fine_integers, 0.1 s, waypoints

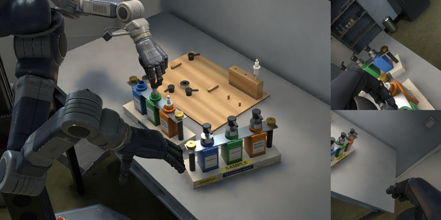R 271 -521 384, 0 0 -100, 98 20 0, 96, tips 15 -12 123, 21 106 124, 4 106 125, -13 107 122, -28 104 102. L 365 50 191, 7 -9 -99, -30 95 -10, 3, tips 16 -36 124, 24 -54 125, 6 -56 125, -10 -43 56, -22 -42 51. Base. Camera 212 -1287 1160, 10 77 -63, 98 -19 -7
27071,-52127,38408,-19876,-24274,-30,9600,1495,-1205,12306,2111,10565,12424,395,10632,12532,-1254,10668,12163,-2814,10436,10223,36486,5043,19147,-4729,30434,-1485,347,1576,-3638,12376,2366,-5416,12488,594,-5554,12529,-989,-4292,5573,-2160,-4175,5096,0,0,0

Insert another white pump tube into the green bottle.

27053,-52088,38428,-20091,-24167,-36,9600,1492,-1200,12307,2112,10562,12425,393,10631,12533,-1256,10666,12164,-2815,10434,10224,36443,5029,16782,-4733,30546,-1610,0,1614,-4408,12124,2253,-4970,12314,580,-5200,12385,-1021,-4231,5593,-2118,-4175,5093,3,-57,6
